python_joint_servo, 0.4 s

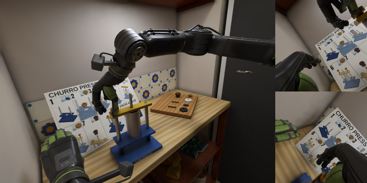R joints 104 -10 -91 73 69 -78 72, 492 188 217, 0 0 -100, 97 26 0, 34, tips 15 22 125, 24 71 125, 6 71 125, -10 41 66, -22 39 60. L joints -1 15 23 120 54 -43 -30, 511 320 131, 76 -14 -64, -63 11 -77, 96, tips 15 12 123, 21 -106 124, 4 -106 125, -13 -107 122, -28 -104 102. Torso joints 398. Base. Camera 143 384 407, 68 -66 -32, -72 -69 -9
right.servo_j([1.809, -0.176, -1.596, 1.282, 1.202, -1.353, 1.265])
right.gripper.move(0.034)
right.move_thumb(0.015, 0.022, 0.125)
right.move_index(0.024, 0.071, 0.125)
right.move_middle(0.006, 0.071, 0.125)
right.move_ring(-0.010, 0.041, 0.066)
right.move_little(-0.022, 0.039, 0.060)
left.servo_j([-0.017, 0.255, 0.396, 2.094, 0.937, -0.748, -0.523])
left.gripper.move(0.096)
left.move_thumb(0.015, 0.012, 0.123)
left.move_index(0.021, -0.106, 0.124)
left.move_middle(0.004, -0.106, 0.125)
left.move_ring(-0.013, -0.107, 0.122)
left.move_little(-0.028, -0.104, 0.102)
torso.move(0.398)
base.move(0.000, 0.000, 0.000)

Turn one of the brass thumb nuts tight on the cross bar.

right.servo_j([1.814, -0.049, -1.588, 1.475, 1.188, -1.382, 1.327])
right.gripper.move(0.033)
right.move_thumb(0.016, 0.024, 0.124)
right.move_index(0.023, 0.070, 0.125)
right.move_ring(-0.010, 0.041, 0.065)
right.move_little(-0.021, 0.039, 0.060)
left.servo_j([-0.015, 0.251, 0.393, 2.100, 0.927, -0.753, -0.517])
base.move(0.000, 0.000, 0.001)
